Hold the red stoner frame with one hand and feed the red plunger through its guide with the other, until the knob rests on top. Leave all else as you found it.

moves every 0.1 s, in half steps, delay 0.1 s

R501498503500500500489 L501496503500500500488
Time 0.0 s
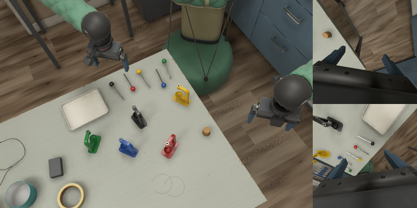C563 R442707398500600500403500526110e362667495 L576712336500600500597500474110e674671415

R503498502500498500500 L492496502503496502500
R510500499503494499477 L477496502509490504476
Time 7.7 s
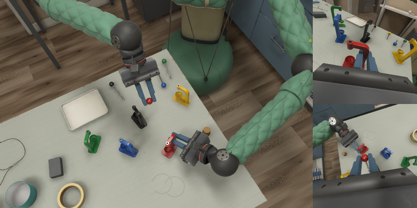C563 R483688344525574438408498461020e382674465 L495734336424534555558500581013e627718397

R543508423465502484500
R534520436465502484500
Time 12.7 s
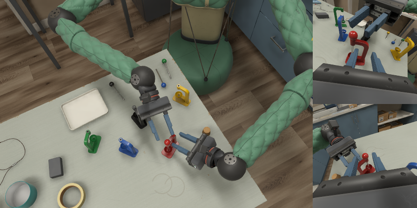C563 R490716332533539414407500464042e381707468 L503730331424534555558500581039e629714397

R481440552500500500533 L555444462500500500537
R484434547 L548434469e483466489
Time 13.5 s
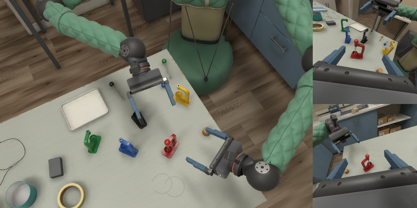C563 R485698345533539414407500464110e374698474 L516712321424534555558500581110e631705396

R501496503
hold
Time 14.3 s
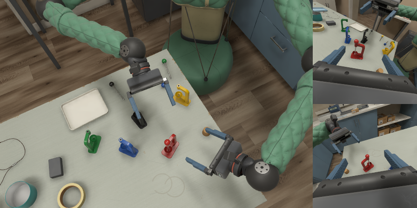C563 R485698345533539414407500464110e374698474 L516712321424534555558500581110e631705396

done
